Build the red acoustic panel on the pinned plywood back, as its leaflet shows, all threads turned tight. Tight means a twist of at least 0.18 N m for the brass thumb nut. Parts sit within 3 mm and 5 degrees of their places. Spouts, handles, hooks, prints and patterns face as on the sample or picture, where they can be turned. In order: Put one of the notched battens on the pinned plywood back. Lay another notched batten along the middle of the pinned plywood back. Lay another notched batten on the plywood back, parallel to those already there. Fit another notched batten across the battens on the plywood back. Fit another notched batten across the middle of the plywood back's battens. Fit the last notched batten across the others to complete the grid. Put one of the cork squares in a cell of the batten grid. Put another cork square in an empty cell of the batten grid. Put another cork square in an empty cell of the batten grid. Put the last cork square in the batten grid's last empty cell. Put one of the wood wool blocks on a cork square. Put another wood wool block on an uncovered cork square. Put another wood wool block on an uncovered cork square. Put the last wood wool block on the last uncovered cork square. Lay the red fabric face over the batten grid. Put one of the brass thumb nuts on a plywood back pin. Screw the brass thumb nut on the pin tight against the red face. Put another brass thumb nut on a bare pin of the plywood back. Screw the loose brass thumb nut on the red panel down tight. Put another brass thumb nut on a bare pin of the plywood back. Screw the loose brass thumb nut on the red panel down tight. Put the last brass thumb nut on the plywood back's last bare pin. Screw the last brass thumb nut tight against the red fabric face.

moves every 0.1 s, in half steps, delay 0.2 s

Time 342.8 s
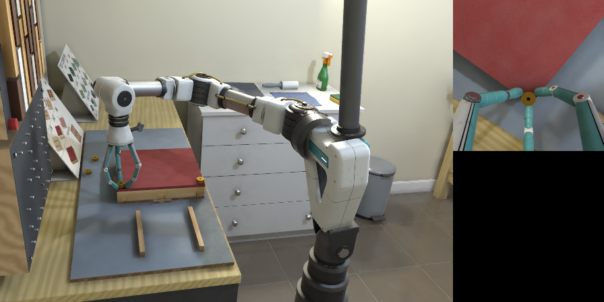C525 R430676549500600500536500407022t500482700i515509700m485509700e488616615

Rt500518494i481489492m520489492
Rt500523491i474485488m526485488
R504496499500502500500
R505496496500512500500t500521492
R506496495500522500500
R506496492500532500500
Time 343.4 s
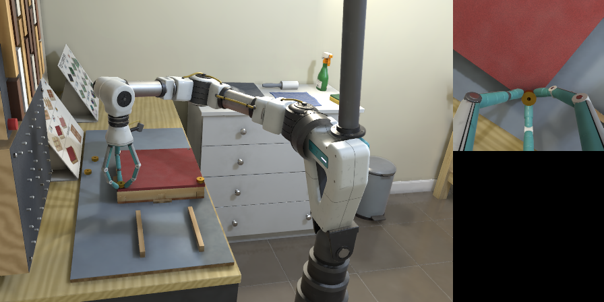C525 R430676549500600500535500406019t500485699i514508699m487508699e488616615

R505496491500538500500
R505496491500552500500
R504496492500568500500i474489489m523484489
R502496493498580501500
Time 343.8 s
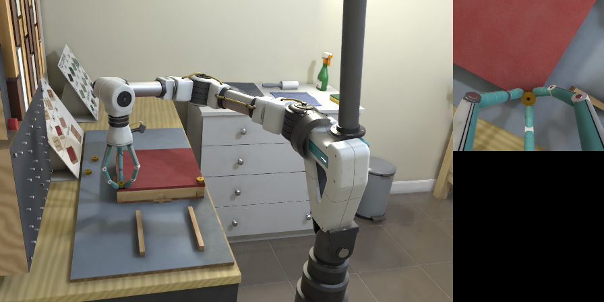C525 R430676549500600501517501401019t500484699i514505699m488509699e488616615

R499496493498586501500i473493490m522481489
R499494493498588501500i472496490m520479489
R498494494500584500500i471499490m518477490
R499494493500562500500i470502490m516475490
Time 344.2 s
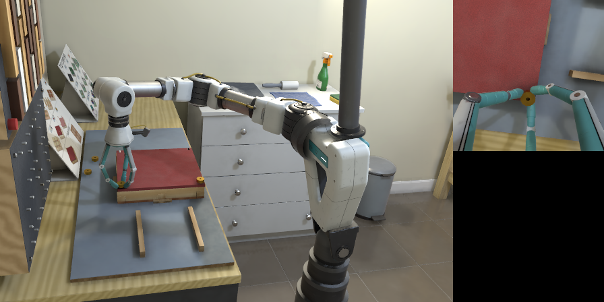C525 R430676549500600500475500403019t500484699i516500698m491512699e488616615

R499494493498538501500i469504490m513472490
R499494493498518501500i468507490m511470489
R499494493t501521492i468508490m511468489
Ri472510491
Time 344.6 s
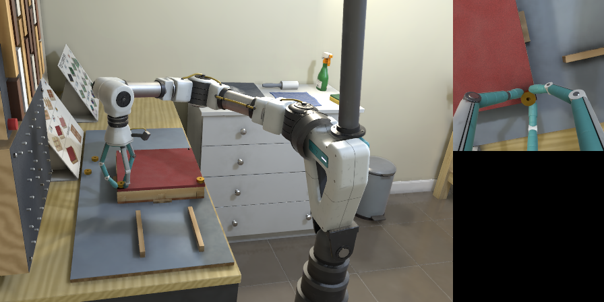C525 R431676548501600500451501413018t500484699i513498698m491513699e488616614

hold
Rt501516495i482502495m516481492
Rt500505499i494502499m504492498
Rt500499500i500501500m499500500
Rt500499500i500501500m498500500
Rt500499499i500503499m497501500
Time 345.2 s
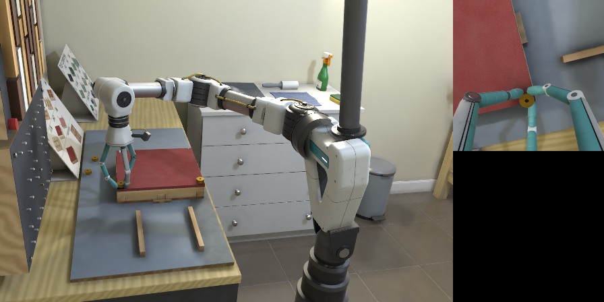C525 R431676548501600500450501414019t500483699i513496698m490514699e488616614

Rt500499499i500503499m497501500
Rt500496499i504507500m494502500
Rt500494500i507512501m492500500
Rt500494500i507513501m493499500
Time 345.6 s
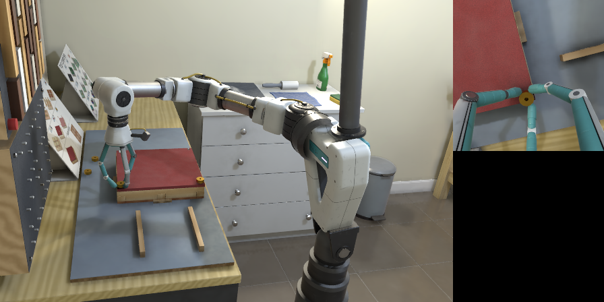C525 R430676548500600500449500414026t500479699i517499698m487515699e488616614

Rt500498500i503508501m496498500
Rt500501501i500503501
hold
Ri499500500
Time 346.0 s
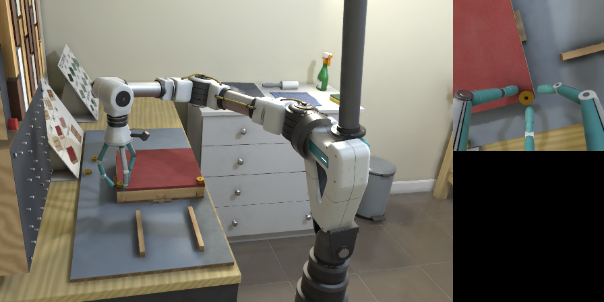C525 R430676548500600500449500414039t500474699i523512699m479513699e488616614

Rt500501500
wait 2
R504484499
R504470499
R503458497
R503456497
R503468497
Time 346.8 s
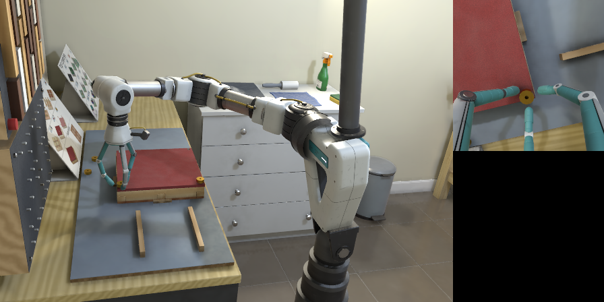C525 R430673548500600500449500414037t500475700i522512699m479513699e488615614

R502480499
hold
hold
hold
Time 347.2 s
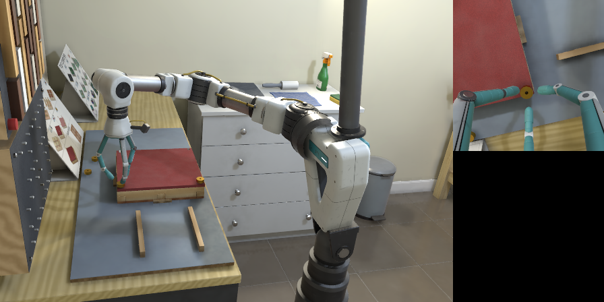C525 R430669548500600500449500414037t500475700i522512699m479513699e487614614

B500499500
B500491500
B501477500
B502461499
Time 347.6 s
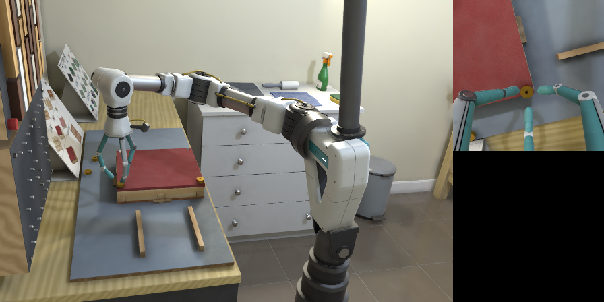C525 R430669548500600500449500414037t500475700i522512699m479513699e487614615

B502451499
B502450499
B501458499
B501473499
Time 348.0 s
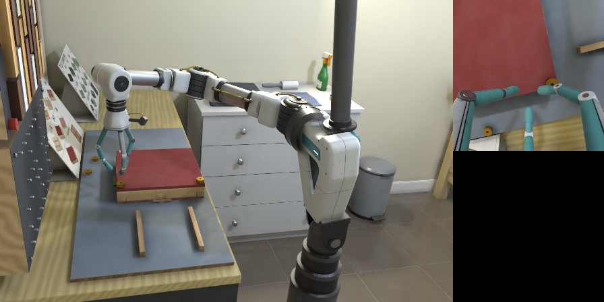C525 R424669567500600500449500414037t500475700i522512699m479513699e483614633

hold
hold
hold
hold
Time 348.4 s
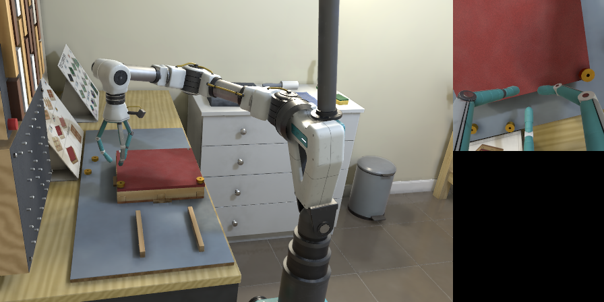C525 R422669575500600499449500414037t500475700i522512699m479513699e480613638

hold
hold
hold
hold
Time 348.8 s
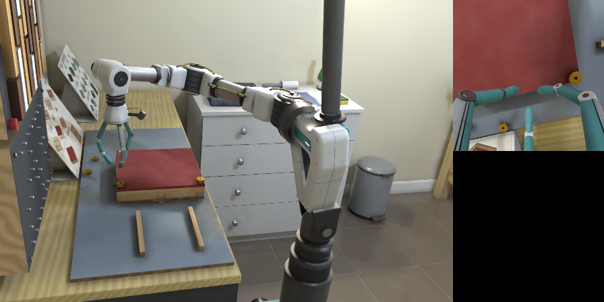C525 R423669573500600500449500414037t500475700i522512699m479513699e480614639

hold
hold
hold
hold
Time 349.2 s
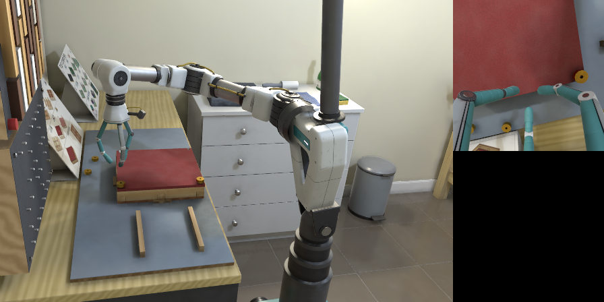C525 R422669574500600500449500414037t500475700i522512699m479513699e480614639

hold
R502496499m499500500
R494484502500494500500
R484474508500484500500
R472472516500460500500
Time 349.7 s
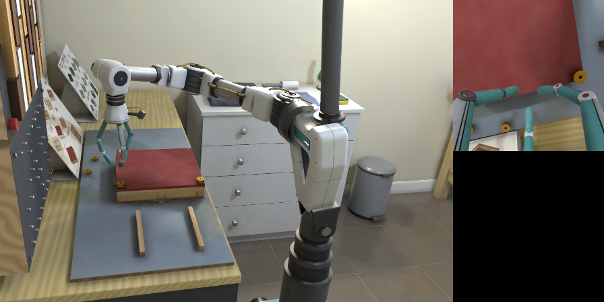C525 R422669574500600500449500414037t500475700i522512699m479513699e480614639

R460478521500436500500
R448486528500418500500
R440492532500408500500
R436494533501404502500
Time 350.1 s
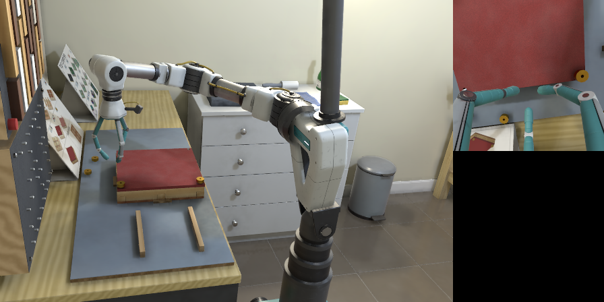C525 R418665576500600500469500405038t500475700i522512699m478513699e479612637

R434496534501402502500
R433496535501402502500
R433498535501402502500
R436500535500402503500
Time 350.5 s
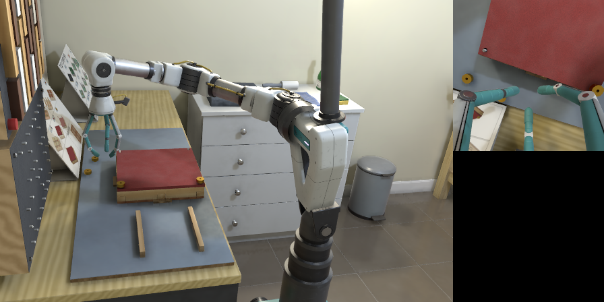C525 R407665582501600500518500402038t500475700i522512699m478513699e477611633

R439504533500404503500
R446514529501414502500
R455530524501428502500
R470548514501452502500
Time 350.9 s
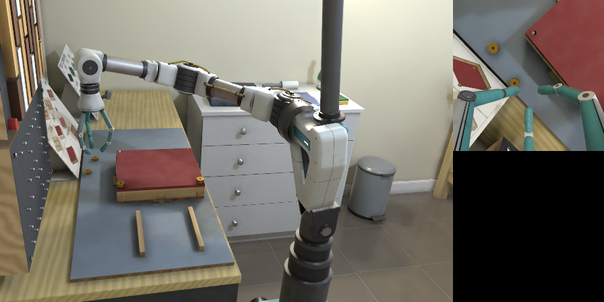C525 R397665587500600500564500423038t500475700i522512699m478513699e474611628

R482564510
R494566505
R500562500
R502542499
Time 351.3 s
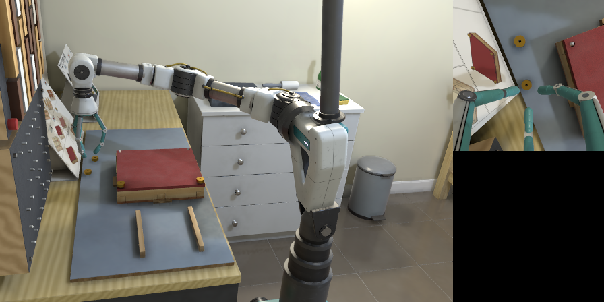C525 R392673590500600500582500442038t500475700i522512699m478513699e473614626

hold
hold
R504500499
hold
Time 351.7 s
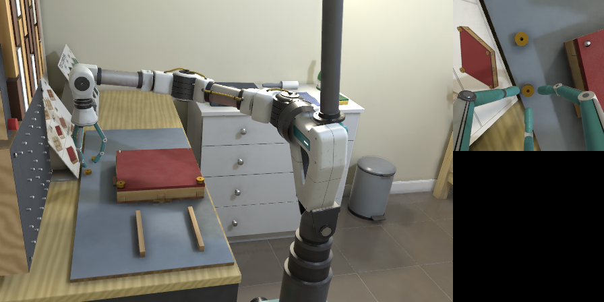C525 R391680590500600500582500443038t500475700i522512699m478513699e473617627

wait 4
R504496499
hold
hold
hold
R502510499
R502522499
R500532497
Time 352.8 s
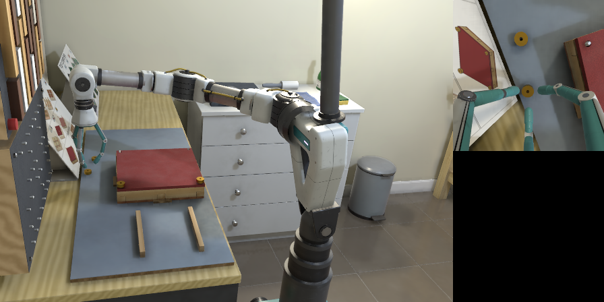C525 R392680590500600500582500443038t500475700i522512699m478513699e473617627

R500536497
R502534499
R502530499500500500500
R503522500
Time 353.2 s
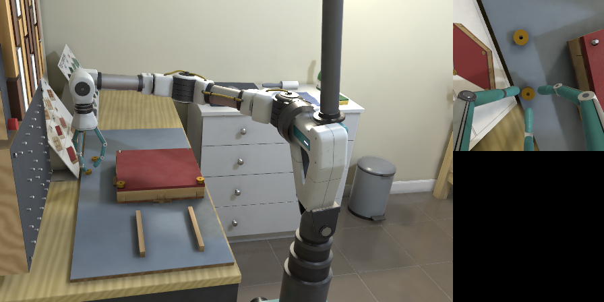C525 R391685590500600500582500443038t500475700i522512699m478513699e473619627

hold
hold
Rt500504499i498499500m501499500
Rt500506499i496498500m503498500
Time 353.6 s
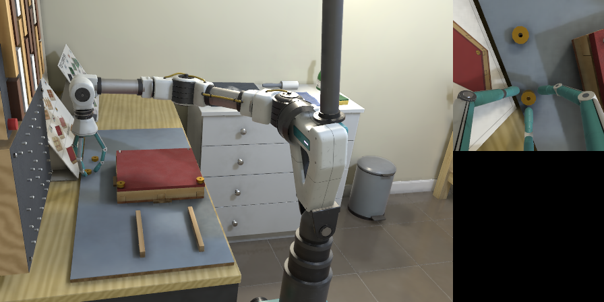C525 R391689590500600500582500443038t500475700i522512699m478513699e473621627

R503496497t500505500
Rt500504500i496498500m503498500
Rt500504500i496498500m503498500
Rt500504500i496498500m503498500
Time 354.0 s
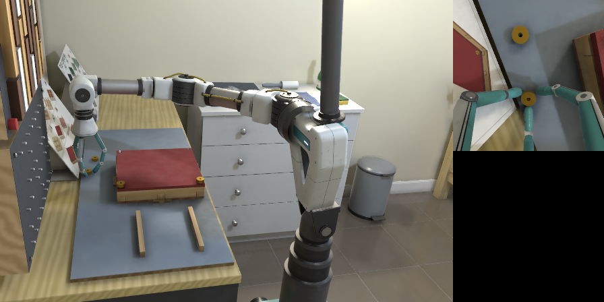C525 R391689590500600500582500443029t500481699i518510699m481511699e473621627

Rt500504500i496498500m503498500
Rt500499500i501500500m503498500
Rt500504498i495497498m505497498
Rt500509497i488493496m511493496
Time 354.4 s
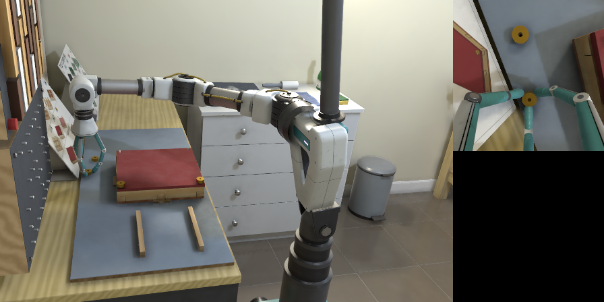C525 R391689590500600500582500443022t500484700i515509700m483510699e473621627

Rt500510497i487493495
Ri488494496
Rm511494496
hold
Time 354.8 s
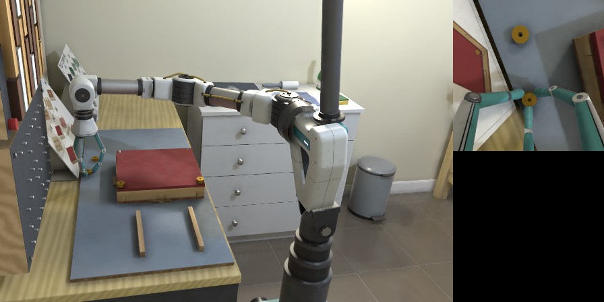C525 R391689590500600500582500443020t500486699i514508699m484509699e473621627

hold
R504474499
R504450499
R502412499500500500500
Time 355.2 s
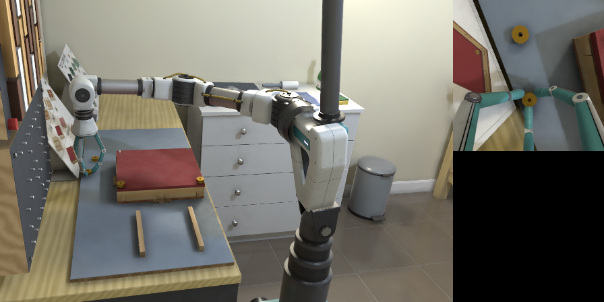C525 R391689590500600500582500443020t500486699i514508699m484509699e473621627

R504386499
R508372504
R518374509500492500500
R520404512500464500500
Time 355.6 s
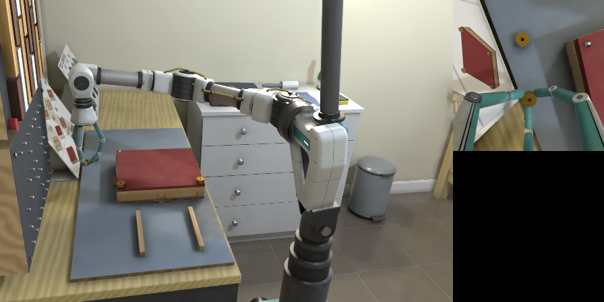C525 R391674590500600500582500443020t500486699i514508699m484509699e473614626

R522436513502432499500
R522466513502406499500
R521480516502392499500
R524486519500388500500
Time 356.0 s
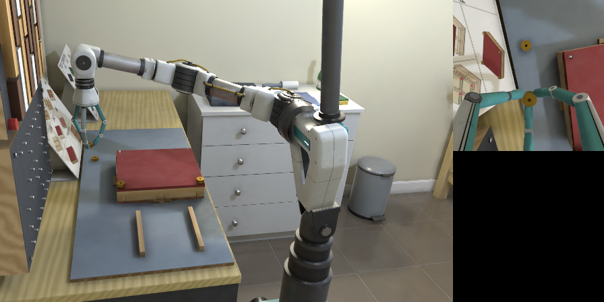C525 R394662592500600500594500467020t500486699i514508699m484509699e474609628

R527490519500386500500t500509497i487494495m513492495
R528494518500386500500t500510497i485493495m515491495e518498531
R529496520500386500500t500512496i483492493m517490493
R529496522499386498500
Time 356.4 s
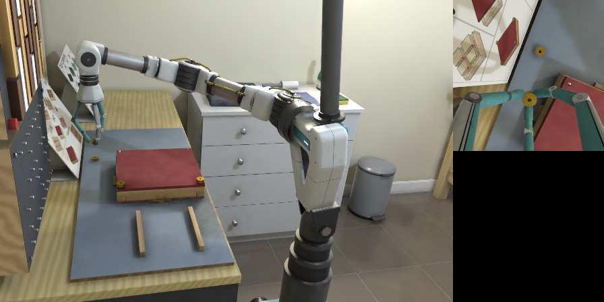C525 R397661595500600500597500526020t500486698i514508699m484509699e477609632

R529496522499386498500i484491494
R529496522499384498500
R529496522500384500500
R531496521500384500500
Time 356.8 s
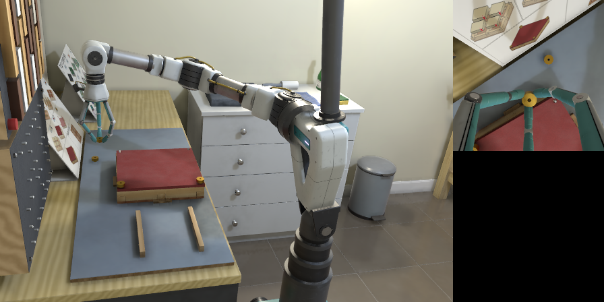C525 R401661599500600500565500576019t500486698i514508699m484509699e480609637

R531498521500386500500
R531498521500386500500
R529498522500386500500
R529496522500386500500
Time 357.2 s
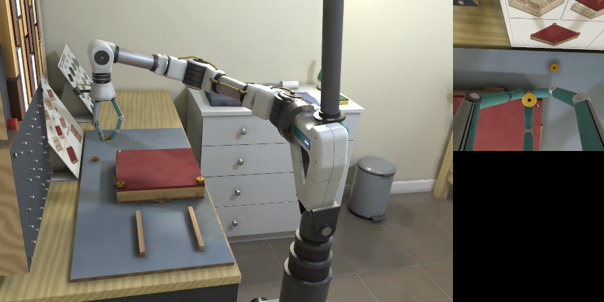C525 R406661602500600500509500600019t500486698i514508699m485509699e483609642

R528496521500386500500
R527496519500384500500i483493494
R525498518500384500500
R524498516500384500500
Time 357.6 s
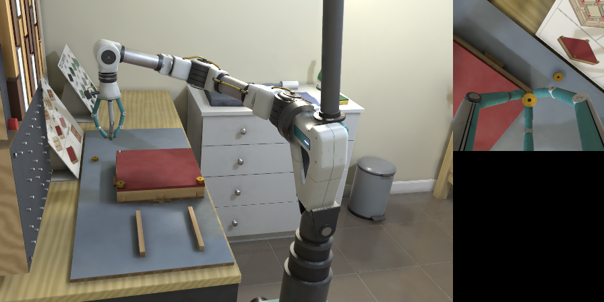C525 R410661606500600500451500587019t500486698i514508699m484509699e486610647

R523500515500390500500
R524502516500408500500e517500520
R524506516502434499500
R519504513500460500500t500509497i486493495m515492494
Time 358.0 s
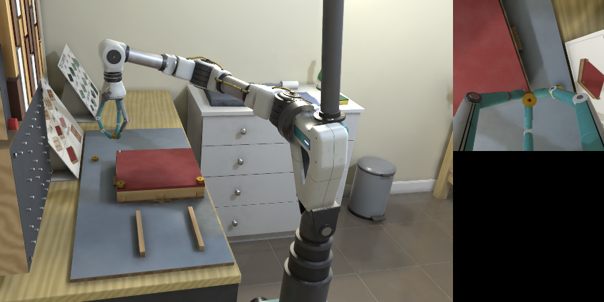C525 R413661609500600500411500545019t500486698i513508699m484509699e489611650

Rt500506498i489495496m512494495
hold
Rt500507498m512493496
hold
